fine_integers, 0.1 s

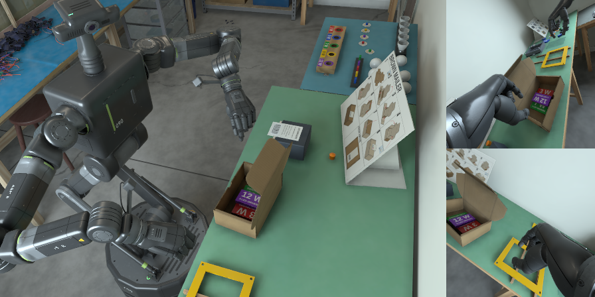R 474 -301 989, 8 29 -95, 95 28 16, 15, tips 15 25 124, 15 68 125, 6 43 74, -10 40 66, -22 39 60. L 440 97 1010, 16 -24 -96, -72 63 -28, 15, tips 15 -25 125, 15 -68 126, 6 -44 74, -10 -40 67, -21 -39 60. Base. Camera 861 -672 1825, -38 60 -70, 89 46 -9
47373,-30097,98863,-17740,-24252,-4286,1525,1519,2531,12443,1518,6774,12544,636,4337,7445,-991,4016,6592,-2165,3915,5981,43973,9676,100977,-12460,27986,-4496,1538,1487,-2530,12455,1526,-6776,12559,619,-4359,7383,-992,-4003,6651,-2097,-3912,5968,0,0,0

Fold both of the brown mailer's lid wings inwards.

50189,-27041,99459,-18704,-21984,-5124,1543,1534,2518,12449,1502,6789,12546,622,4361,7375,-999,4007,6585,-2148,3916,5991,46361,11107,101065,-14992,27571,-5339,1483,1476,-2545,12452,1500,-6807,12561,613,-4393,7353,-1080,-4009,6601,-2137,-3918,5983,4,12,1
